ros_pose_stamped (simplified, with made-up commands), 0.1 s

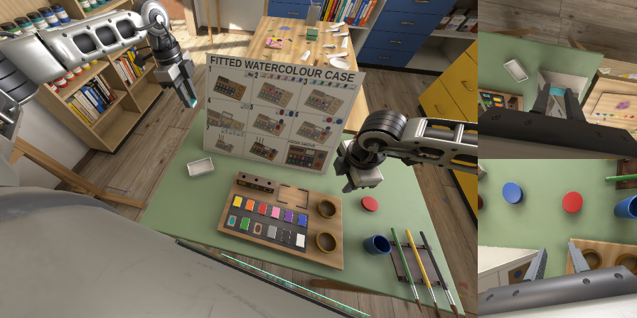R 418 -174 68, 9 -16 -98, -93 -38 -3, 42. L 485 322 158, 2 -20 -98, 100 5 1, 29. Base. Head 20 56. Camera 107 24 509, 53 19 -83, 34 -94 0
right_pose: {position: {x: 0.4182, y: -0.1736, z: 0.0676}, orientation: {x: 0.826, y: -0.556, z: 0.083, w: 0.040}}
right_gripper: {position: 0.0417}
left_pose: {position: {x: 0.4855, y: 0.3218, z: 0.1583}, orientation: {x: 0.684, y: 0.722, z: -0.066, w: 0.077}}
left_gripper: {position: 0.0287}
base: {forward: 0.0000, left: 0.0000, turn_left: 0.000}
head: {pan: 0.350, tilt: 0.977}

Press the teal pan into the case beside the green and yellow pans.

right_pose: {position: {x: 0.4710, y: -0.2057, z: 0.0654}, orientation: {x: 0.853, y: -0.506, z: 0.116, w: 0.052}}
left_pose: {position: {x: 0.4257, y: 0.3022, z: 0.1593}, orientation: {x: 0.685, y: 0.721, z: -0.072, w: 0.075}}
left_gripper: {position: 0.0188}
head: {pan: 0.347, tilt: 0.976}
